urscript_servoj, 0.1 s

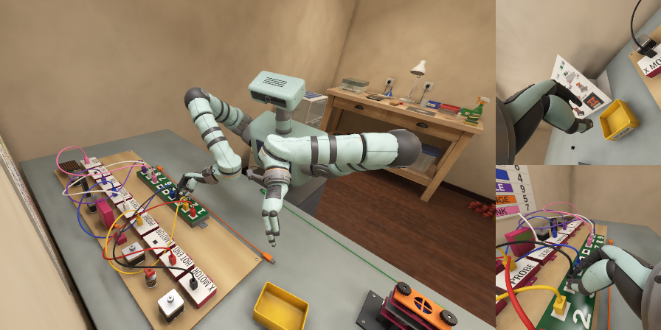R joints 141 33 -111 104 -139 122 -24, 583 -73 61, 67 -3 -74, -3 -100 1, 4, tips 15 27 104, 14 49 105, 6 38 53. L joints 159 76 -122 116 -146 111 -133, 576 300 179, 9 42 -90, -87 -41 -27, 18, tips 12 -18 105, 13 -61 106, 5 -37 62. Torso joints 86. Base. Camera 904 458 565, -67 -54 -51, -67 73 12
servoj([2.4689, 0.5735, -1.9387, 1.8142, -2.4255, 2.1363, -0.4215]) # right
rq_move(242) # right
set_thumb([0.015, 0.027, 0.104]) # right
set_index([0.014, 0.049, 0.105]) # right
set_middle([0.006, 0.038, 0.053]) # right
servoj([2.7758, 1.3252, -2.1299, 2.0314, -2.5467, 1.9331, -2.3153]) # left
rq_move(198) # left
set_thumb([0.012, -0.018, 0.105]) # left
set_index([0.013, -0.061, 0.106]) # left
set_middle([0.005, -0.037, 0.062]) # left
set_torso([0.086])
set_base([0.000, 0.000, 0.0000])

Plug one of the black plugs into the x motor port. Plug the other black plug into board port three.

servoj([2.4614, 0.5961, -1.9110, 1.7349, -2.3096, 2.1147, -0.5861]) # right
rq_move(255) # right
set_thumb([0.017, 0.059, 0.088]) # right
set_index([0.020, 0.017, 0.086]) # right
servoj([2.7772, 1.3256, -2.1302, 2.0317, -2.5476, 1.9337, -2.3157]) # left
set_thumb([0.013, -0.018, 0.105]) # left
set_base([0.000, 0.000, 0.0001])
